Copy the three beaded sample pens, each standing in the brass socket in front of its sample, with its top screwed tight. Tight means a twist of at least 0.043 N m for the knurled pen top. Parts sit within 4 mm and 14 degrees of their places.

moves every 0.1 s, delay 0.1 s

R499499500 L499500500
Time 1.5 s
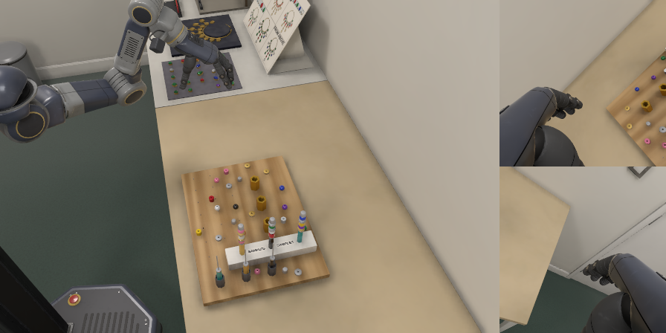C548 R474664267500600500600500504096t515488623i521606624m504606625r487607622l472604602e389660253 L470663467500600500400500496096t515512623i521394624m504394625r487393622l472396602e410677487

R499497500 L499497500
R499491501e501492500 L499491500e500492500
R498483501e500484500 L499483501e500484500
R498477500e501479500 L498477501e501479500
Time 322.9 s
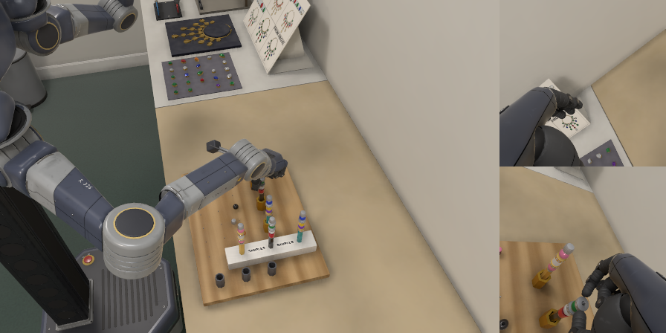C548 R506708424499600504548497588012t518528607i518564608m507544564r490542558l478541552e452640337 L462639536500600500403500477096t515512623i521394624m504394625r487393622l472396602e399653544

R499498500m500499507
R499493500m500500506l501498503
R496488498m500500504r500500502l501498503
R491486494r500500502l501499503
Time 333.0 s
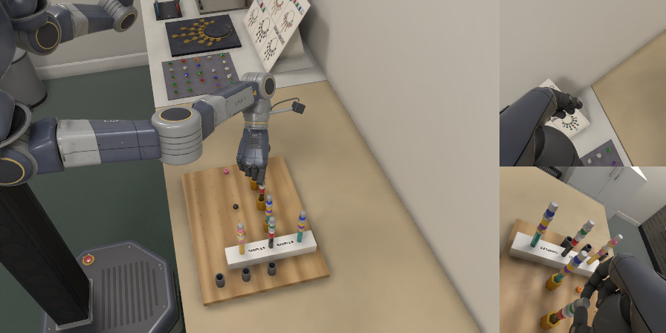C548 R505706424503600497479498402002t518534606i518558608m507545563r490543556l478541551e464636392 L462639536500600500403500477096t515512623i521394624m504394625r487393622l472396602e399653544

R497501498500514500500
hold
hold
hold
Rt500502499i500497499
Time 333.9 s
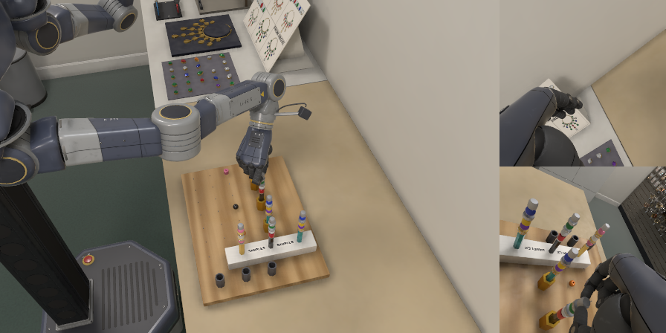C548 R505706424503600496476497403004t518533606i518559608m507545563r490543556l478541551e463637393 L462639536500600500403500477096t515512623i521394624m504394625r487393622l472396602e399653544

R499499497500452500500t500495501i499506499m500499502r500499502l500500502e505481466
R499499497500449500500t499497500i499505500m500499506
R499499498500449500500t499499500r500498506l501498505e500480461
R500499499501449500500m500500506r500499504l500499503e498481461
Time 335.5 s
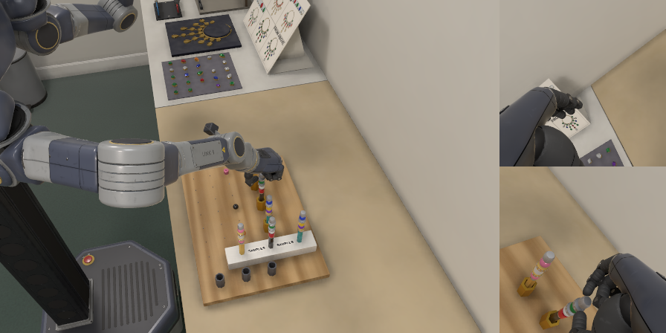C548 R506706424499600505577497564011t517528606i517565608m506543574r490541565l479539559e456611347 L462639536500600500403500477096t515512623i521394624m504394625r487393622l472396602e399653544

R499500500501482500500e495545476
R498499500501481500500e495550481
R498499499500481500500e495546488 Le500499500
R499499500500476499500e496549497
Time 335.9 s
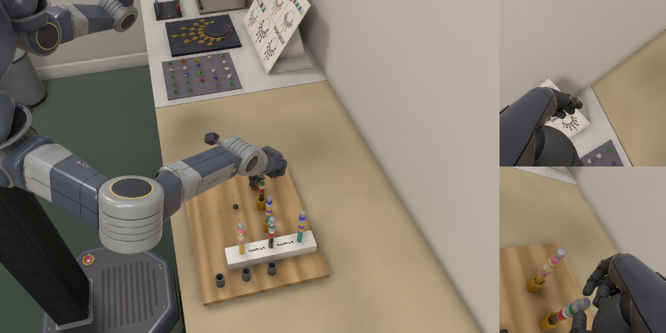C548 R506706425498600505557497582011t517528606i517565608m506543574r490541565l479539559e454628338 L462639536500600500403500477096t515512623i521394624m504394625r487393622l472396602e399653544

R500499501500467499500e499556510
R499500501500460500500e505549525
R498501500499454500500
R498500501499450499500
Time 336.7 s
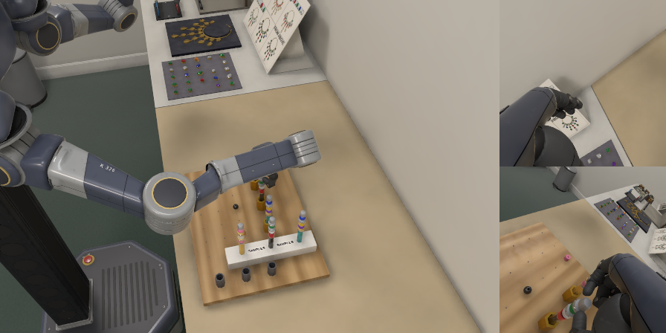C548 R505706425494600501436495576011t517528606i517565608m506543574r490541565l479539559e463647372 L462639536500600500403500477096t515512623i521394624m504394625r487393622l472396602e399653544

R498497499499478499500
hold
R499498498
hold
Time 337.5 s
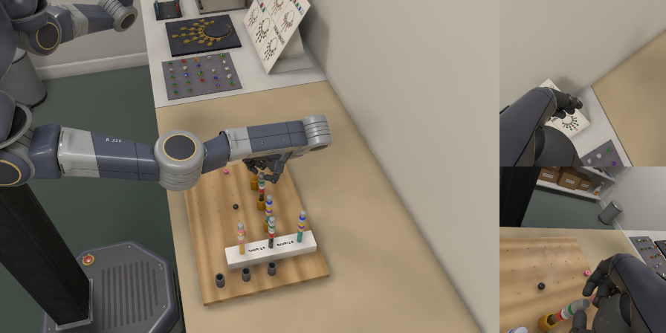C548 R505706425495600499418496557008t517530607i518563608m506543574r490541565l479539559e464645384 L462639536500600500403500477096t515512623i521394624m504394625r487393622l472396602e398653544

Ri501495500
Rt500502500i500495500
Rt501499499i500498499
Rt501502498i501497497m500500498r500500498l500501499
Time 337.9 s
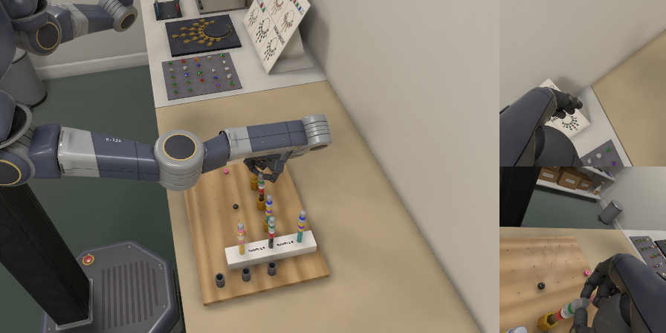C548 R505706425495600499418496557003t517533607i518559609m506543574r490541565l479539559e464645384 L462639536500600500403500477096t515512623i521394624m504394625r487393622l472396602e398653544

Rt501505497i501495496m500500497r500500497l501500497
R498500498500510500500
R498500498500524500500t500506498i501494498m500500497r500500497l501501497e497506454
R499499497500536499500m500500497r500500497l501501497
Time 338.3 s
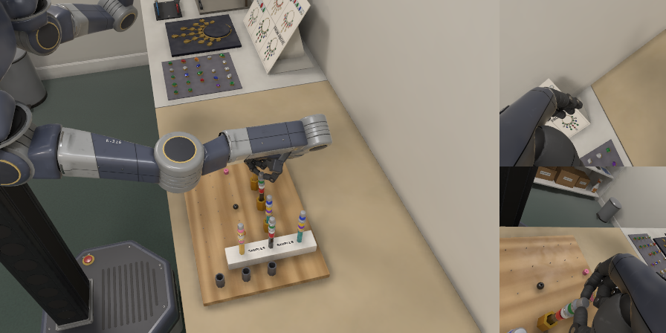C548 R505706426495600499422497562002t518533606i519558607m506543572r490541563l479539557e464646380 L462639536500600500403500477096t515512623i521394624m504394625r487393622l472396602e398653544

R499499497501544500500m500500497
R499499498501548500500m501500497r500500497l500500498e479513441
R499500498501551500500
R499500499501549500500m500500497r500501497l500500498e478502456
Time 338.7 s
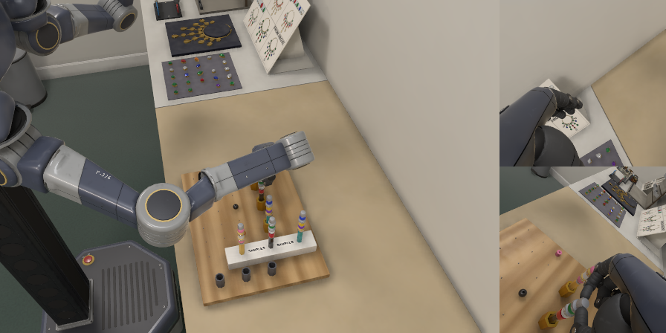C548 R506706425496600501483498599002t517533606i519558608m506543568r490541559l479540554e455651347 L462639536500600500403500477096t515512623i521394624m504394625r487393622l472396602e398653544

R499499499501543500500
R499500499500540500500m500500497l500501498
R499500499500536500500e495480485
R499500499501532500500m500501498r500501499e499484493
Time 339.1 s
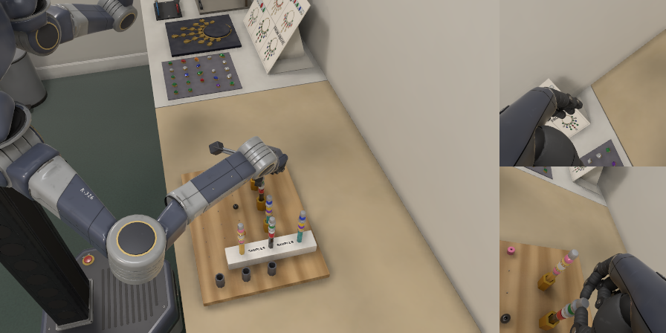C548 R506706425497600504541498591002t517534606i519558608m506543565r490541557l479540552e451648337 L462639536500600500403500477096t515512623i521394624m504394625r487393622l472396602e399653544

R498500499501531500500
R498500499500532500500
R499500500500533500500
R499500500500535500500
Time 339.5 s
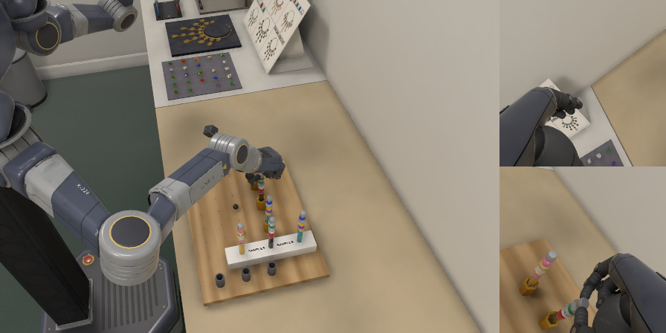C548 R506706424500600505582497557003t517534606i519558608m506544563r490542556l478541551e451643336 L462639536500600500403500477096t515512623i521394624m504394625r487393622l472396602e399653544

R499500499500540500500
R499500499499546500500e517512534
R499500499499551500500
R499500500500553500500e519511551
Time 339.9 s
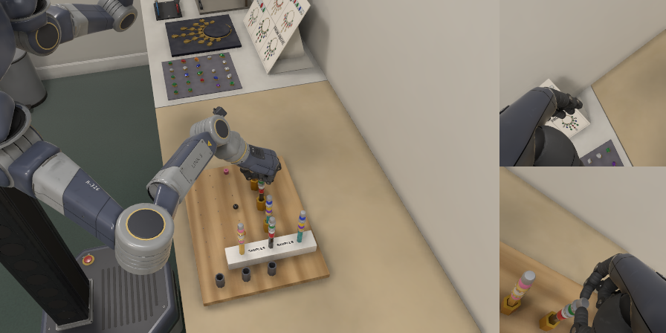C548 R506705424503600505600497506003t517534606i519558608m506544563r490542556l478541551e455647344 L462639536500600500403500477096t515512623i521394624m504394625r487393622l472396602e399653544

R499500500500553501500
R498499499499553501500e512509556
R497500499499553501500
R497500499499553501500e503506554
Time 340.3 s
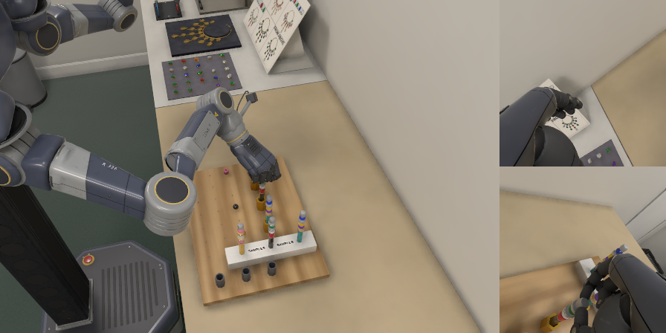C548 R506705424506600502573497432003t517534606i519558608m506544563r490542556l478541551e461652366 L462639536500600500403500477096t515512623i521394624m504394625r487393622l472396602e399653544

R497500499499553502500e502494551
R497501499500552502500e504478548
R497500500500547501500e502472543
R498499500500539500500e498478536
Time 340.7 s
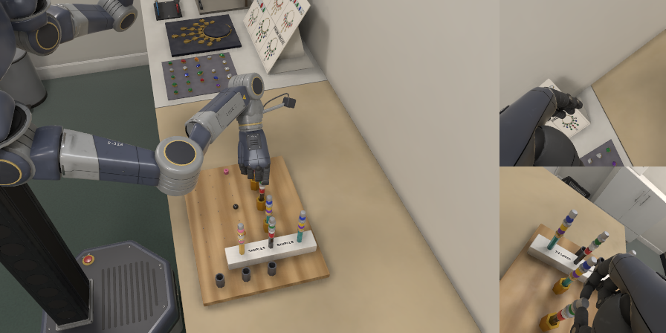C548 R505706424504600497501497400002t517534606i519558608m506544563r490542556l478541551e463649387 L461639536500600500403500477096t515512623i521394624m504394625r487393622l472396602e399653544

R499499499501526500500
R499499499501511500500
hold
Rt502506497m500501500r499501499l500501500
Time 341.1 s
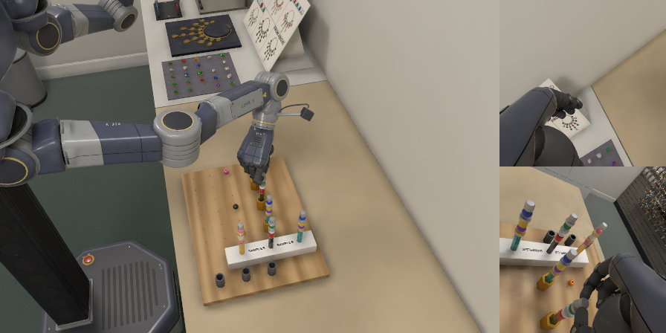C548 R505706424503600496461497408003t517534606i519558608m506544563r490542556l478541551e462643397 L462639536500600500403500477096t515512623i521394624m504394625r487393622l472396602e399653544

hold
Rt501503498i500497498
Rt499500500i500499500m500499500r501499500l500499500
R498499498500492500500t499498500i500501500e502496496
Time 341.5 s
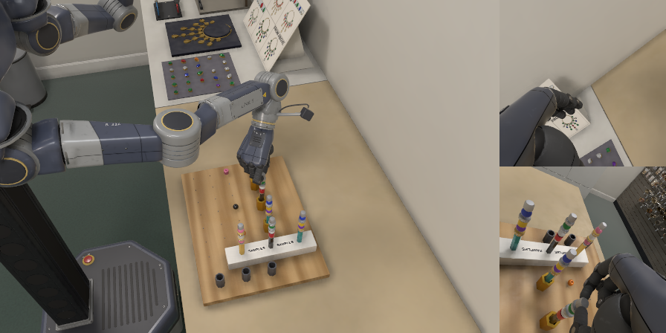C548 R505706424502600496461497408003t518534606i519558608m506545563r490543556l478542551e462643397 L462639536500600500403500477096t515512623i521394624m504394625r487393622l472396602e399653544

R498499497500480500500t499496501i500503500
R499500497500467500500t500496500i500504499
R499500497500456500500t500495500i499506500m500500503r500499502l501500501e506490467
R499499498500450500500t500498500i499505500m500500506r499499503l501499503
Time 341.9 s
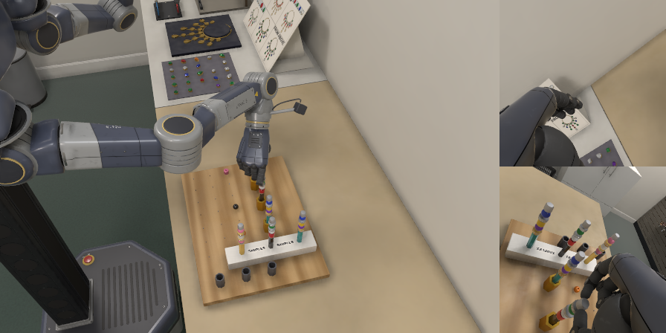C548 R505706424504600497490497401007t517530607i519561608m506544563r491542556l478541551e463642390 L462639536500600500403500477096t515512623i521394624m504394625r487393622l472396602e398653544

R499499498500449500500i499503500r499499507l501499506e502486459
R500499499501449500500t501501500m500500506
R500499499501448500500m500500505l500499503e496482454
R500499499500448500500m500499505r500499503l500500502
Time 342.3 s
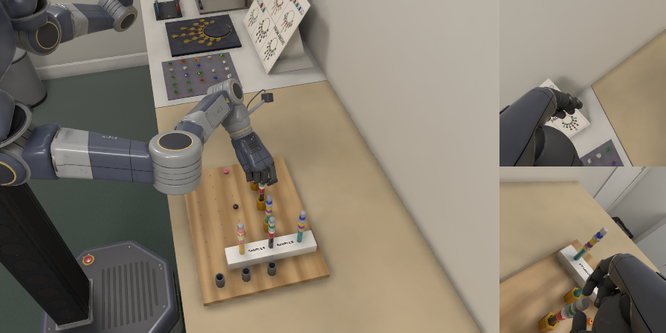C548 R506706424505600500563497423012t517528607i518565608m506544569r490541562l479539556e465635372 L462639536500600500403500477096t515512623i521394624m504394625r487393622l472396602e398653544

R500499499500449500500r500500502l500500502e488486452
R500499499501449500500r500500502e485487455
R500499500501448500500l500500502
R500499500501454500500r500500501e484491467
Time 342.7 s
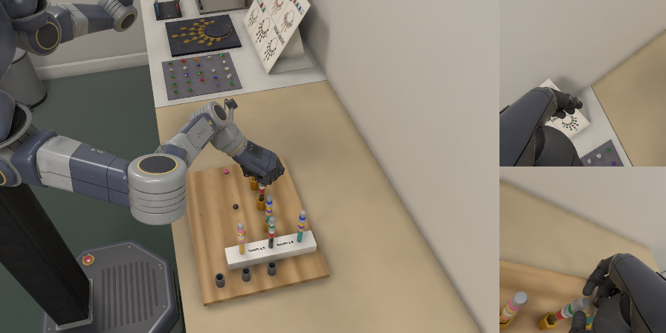C548 R506705424503600503600497492011t518528607i518566608m506543574r490540565l478539558e460628351 L462639536500600500403500477096t515512623i521394624m504394625r487393622l472396602e398653544

R500499500501465500500e490484484
R501499500501472500500e494481493
R501498501501473500500
R501498500501475500500
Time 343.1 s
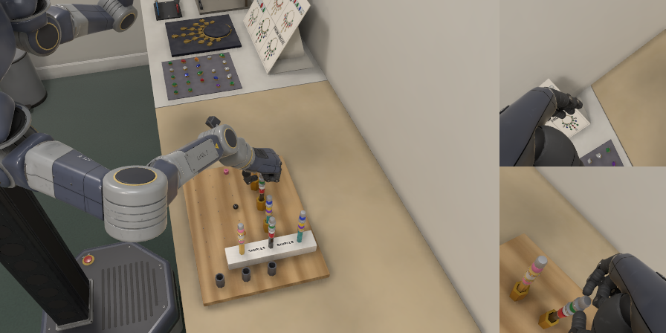C548 R506706424500600504587498549011t518528607i518566608m506543574r490540566l478539560e455622342 L462639536500600500403500477096t515512623i521394624m504394625r487393622l472396602e399653544

R501499499501477499500
R500500500501478499500e496529488
R499499501500478500500e495544488 Le500500500
R499499500500477500500e496550494
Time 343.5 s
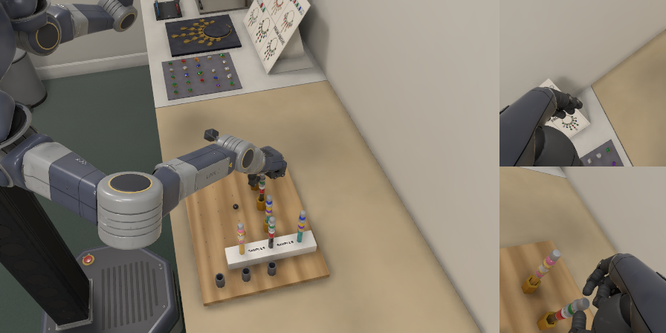C548 R506705424499600505564497577011t518528607i518566608m506543574r490540566l478539560e454625339 L462639536500600500403500477096t515512623i521394624m504394625r487393622l472396602e399653544

R499499500500471500500e497553503
R499499501500464500500e500554516
R498500501500460499500
R498501500500454499500
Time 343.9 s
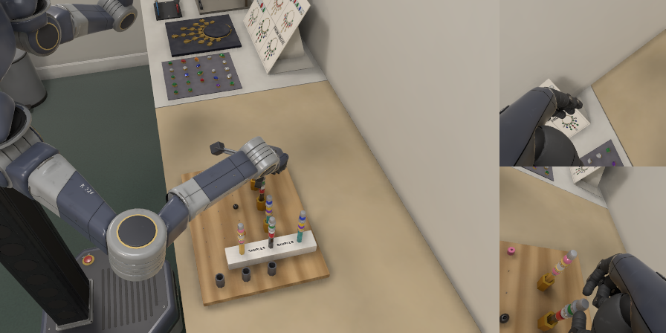C548 R506705425496600504517496598011t518528607i518566608m506543574r490540566l478539560e453651343 L462639536500600500403500477096t515512623i521394624m504394625r487393622l472396602e398653544

R498500501500450500500
R498499501499451500500
R498499501499454499500
R498498501499460499500
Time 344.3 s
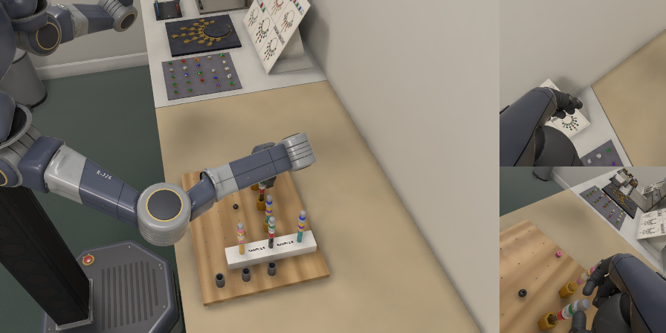C548 R506706425495600501447496585011t518528607i518566608m506543574r490540566l478539560e462648367 L462639536500600500403500477096t515512623i521394624m504394625r487393622l472396602e398653544

R498498500499467499500
R498498499499480499500
hold
R499498497499498499500
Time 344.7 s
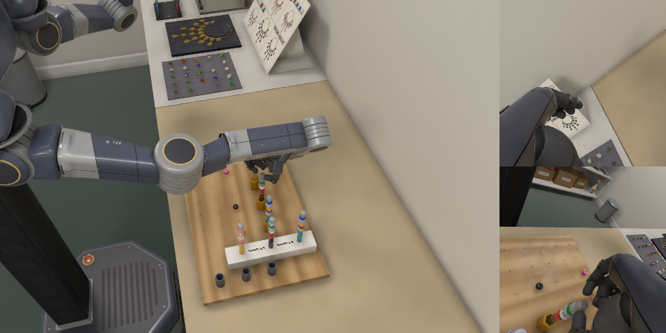C548 R505706426495600500419496558011t518528607i518566608m506543574r490540566l478539560e464645383 L462639536500600500403500477096t515512623i521394624m504394625r487393622l472396602e398653544

hold
hold
Rt500502500i500497500
Rt500505500i501495500
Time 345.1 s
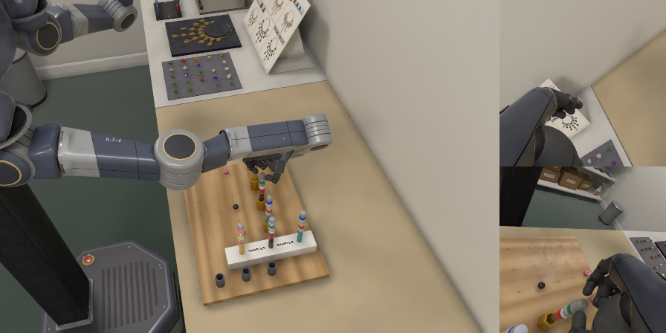C548 R506705425495600499418496556011t518528607i518566608m506543574r490540566l478539560e464645384 L462639536500600500403500477096t515512623i521394624m504394625r487393622l472396602e398653544

Ri501495500
Ri501495500
Ri500495500
Rt500501500i500495500
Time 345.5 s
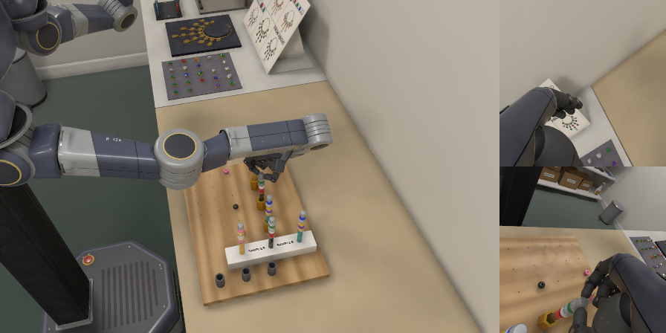C548 R506705425495600499418497557004t518533607i519561608m506543574r490540566l478539560e464645384 L462639536500600500403500477096t515512623i521394624m504394625r487393622l472396602e398653544

Rt500499499i500498499
Rt500502497i500497497m500500498r500500498l501500498
R497500499500501500500t501505496i501496496m500500497r500500497
R498500498500511500500m500500497l501501497
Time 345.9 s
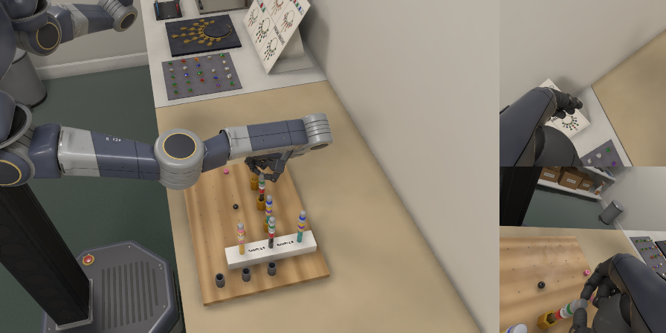C548 R506705425495600499418497557004t518532606i518558608m506543574r490540566l478539559e464645384 L462639536500600500403500477096t515512623i521394624m504394625r487393622l472396602e398653544

R498499498500523500500t500506498i501494498m500500497r500500497l501500497e499505458
R498499497500533500500t500505498m500500497r500500497
R498500497501541500500m500500497l500500498
R499500498501546500500m500500497r500500497l500500498e481514442
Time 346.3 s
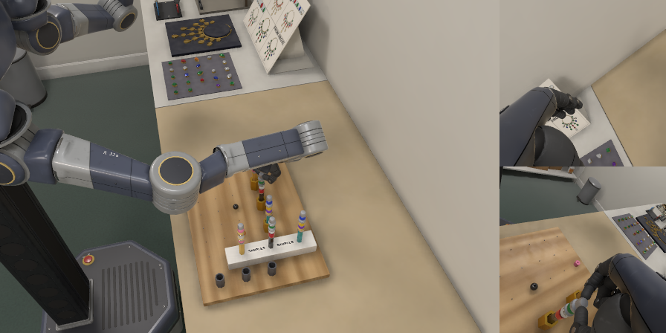C548 R506705425495600500446498584002t517534606i518558608m506543569r490540561l479539556e461649360 L462639536500600500403500477096t515512623i521394624m504394625r487393622l472396602e398653544

R499500499501550500500
R499500499501549500500i501494497m500500497r500501497l500501498e477504454
R499500499501544500500
R499500498500541500500
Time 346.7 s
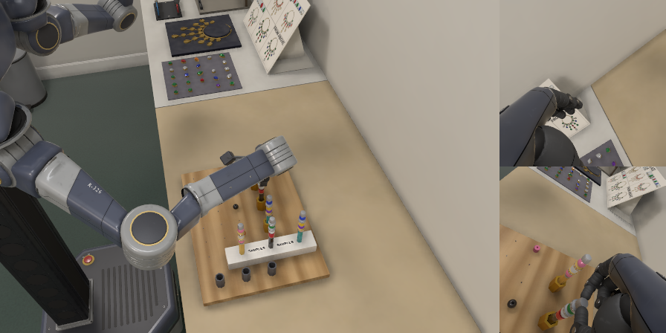C548 R506705425496600503516497599002t517534606i518558608m506543566r490541559l479540553e452650340 L462639536500600500403500477096t515512623i521394624m504394625r487393622l472396602e398653544

R499500499500537500500m500501498r500501498l500501498e494480483
R498500499501533500500e498483491
R498500499501532500500
R498500499500533500500m500501499r499501499e503496503
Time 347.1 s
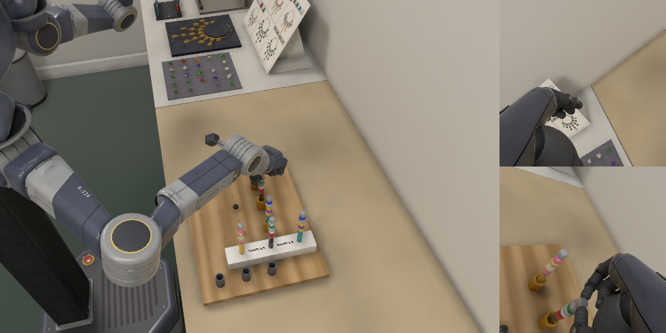C548 R506705424499600505565497576002t517534606i518558608m506544564r490542556l478541551e450643335 L462639536500600500403500477096t515512623i521394624m504394625r487393622l472396602e398653544

R498500500500534500500
R499500500500534500500
R499500499500538500500e511511521
R499500499500546500500
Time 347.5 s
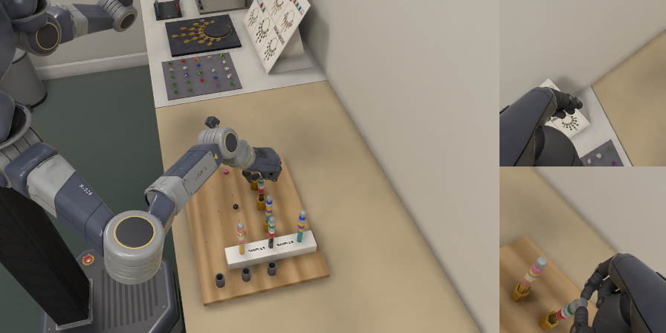C548 R506705424501600505591497541003t517534606i518558608m506545563r490542556l478541551e452645337 L462639536500600500403500477096t515512623i521394624m504394625r487393622l472396602e398653544

R499500499500551500500e520510543
R499500499499553500500
R498499500499553501500
R497500500499553501500e512509556
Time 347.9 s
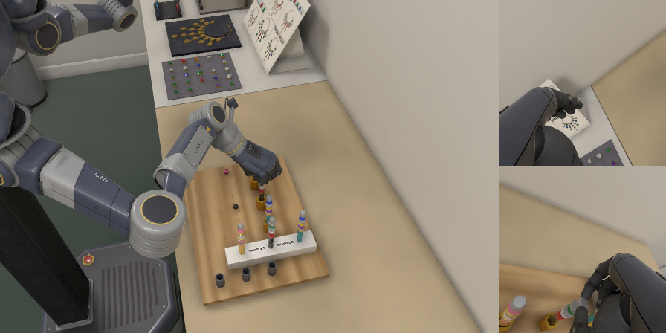C548 R506705424505600504595497468003t517534606i518558608m506545563r489542556l478541551e459650354 L462639536500600500403500477096t515512623i521394624m504394625r487393622l472396602e398653544

R497500499499553501500
R497500499499553501500
R496501499499553502500e503493549
R496501500499552502500e505473547
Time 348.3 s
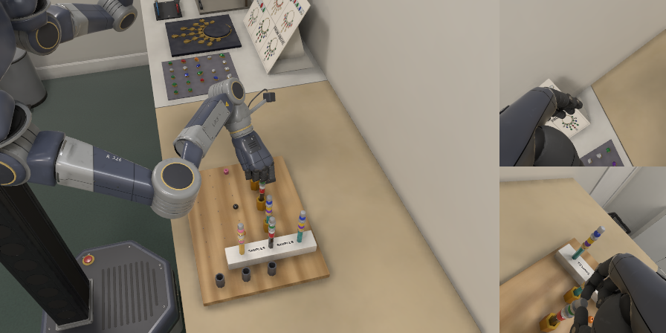C548 R505705424505600499533497406002t517534606i518558608m506545563r489542556l478541551e462652382 L462639536500600500403500477096t515512623i521394624m504394625r487393622l472396602e398653544

R497500500500548500500e503470541
R498500500500540500500e498478536
R499499499500528500500e496486526
R499499499501513500500
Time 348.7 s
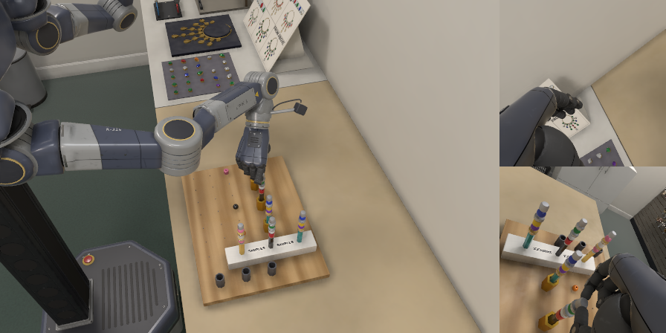C548 R505705424503600496472497404002t517534606i518558608m506545563r489542556l478541551e462643394 L462639536500600500403500477096t515512623i521394624m504394625r487393622l472396602e398653544

hold
hold
hold
R499499498500499500500t501503499i501496498
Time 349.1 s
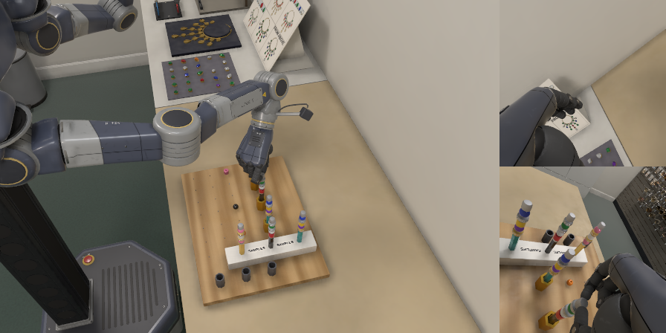C548 R505705424503600496461497408002t517534606i518558608m506545563r489542556l478541551e462642397 L462639536500600500403500477096t515512623i521394624m504394625r487393622l472396602e398653544

R499499498500497500500t500501500i500499500
R499499498500486500500t500499500i500501500
R499500498500474500500t500497501i500503500
R499500497500462500500t500496500i500504499e505491471
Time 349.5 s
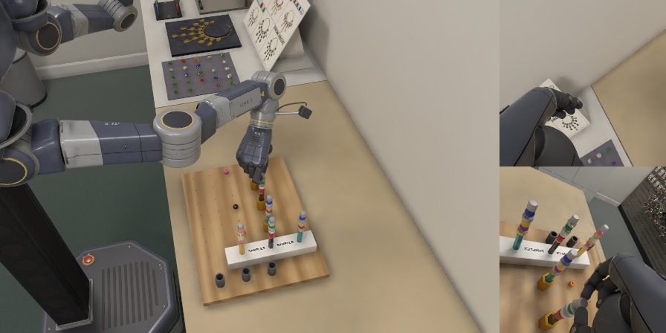C548 R505705424503600496470497405003t517533606i518559608m506545563r489542556l478541551e463642395 L462639536500600500403500477096t515512623i521394624m504394625r487393622l472396602e398653544

R499500497500452500500t500495500i499506500m500499502r500499502l500499501
R499500497500449500500t500497499m500499506r500499504l500499503e503485460
R500499498501449500500t500499500
R500499499500448500500m500500506r500499506l501499505e498482458
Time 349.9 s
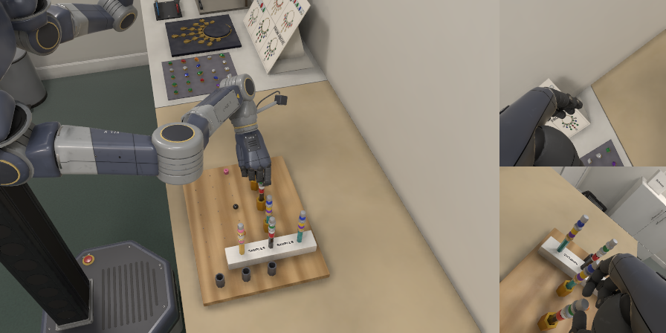C548 R505705424505600499538497407011t517528606i518565608m506544565r490541558l478541552e465636379 L462639536500600500403500477096t515512623i521394624m504394625r487393622l472396602e398653544

R500500499500448500500m500500506
R499500499501449500500r500499505l500500503e490486453
R500499499501449500500r500500502l500500502
R500499499501448500500r500500502e483487455
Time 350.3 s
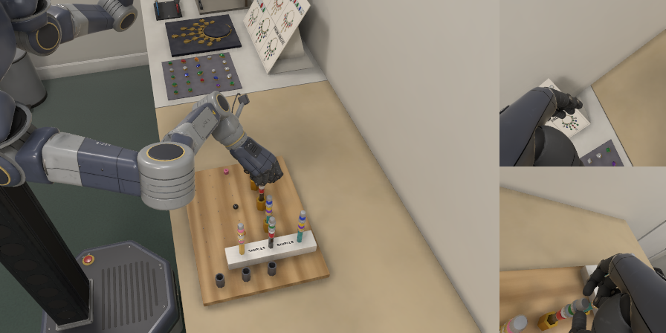C548 R505706424504600503593497463011t517528607i517566608m506544573r490540564l478540557e463629359 L462639536500600500403500477096t515512623i521394624m504394625r487393622l472396602e398653544

R500499500501450500500m500500501l501499502
R500499500501460499500l501500501e487488476
R501499500501469499500l501500501e493482491
R501499500501473500500
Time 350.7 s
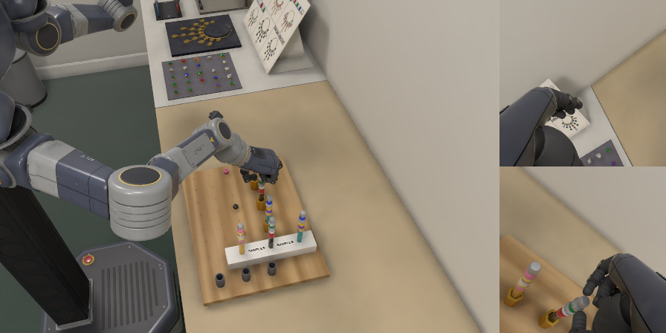C548 R505706424501600504594497534011t517529607i517566608m506544574r490540566l479539559e456624343 L462639536500600500403500477096t515512623i521394624m504394625r487393622l472396602e398653544

R501499501501475501500
R501499500501477500500
R501498500501478499500
R500499500500479499500e496536486
